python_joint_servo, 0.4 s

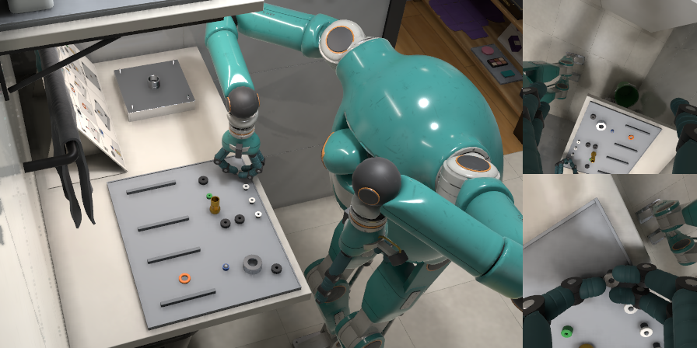R joints 68 73 -65 139 -101 85 113, 305 -211 18, 0 0 -100, -85 53 1, 4, tips 0 -12 129, 12 10 131, -12 6 130. L joints 112 96 -64 115 -58 110 66, 339 320 319, -1 0 -100, 96 26 -1, 126, tips 0 75 145, 12 -74 147, -12 -74 147. Torso joints 468. Base. Camera 849 885 1350, -33 -59 -74, -90 42 6
right.servo_j([1.191, 1.279, -1.126, 2.423, -1.768, 1.476, 1.970])
right.gripper.move(0.004)
right.move_thumb(0.000, -0.012, 0.129)
right.move_index(0.012, 0.010, 0.131)
right.move_middle(-0.012, 0.006, 0.130)
left.servo_j([1.954, 1.669, -1.113, 2.000, -1.014, 1.912, 1.159])
left.gripper.move(0.126)
left.move_thumb(0.000, 0.075, 0.145)
left.move_index(0.012, -0.074, 0.147)
left.move_middle(-0.012, -0.074, 0.147)
torso.move(0.468)
base.move(0.000, 0.000, 0.000)

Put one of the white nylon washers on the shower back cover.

right.servo_j([1.213, 1.387, -1.062, 2.418, -1.656, 1.472, 1.873])
right.gripper.move(0.000)
right.move_thumb(0.000, -0.011, 0.129)
right.move_index(0.012, 0.008, 0.130)
left.servo_j([1.955, 1.669, -1.113, 2.001, -1.013, 1.912, 1.161])
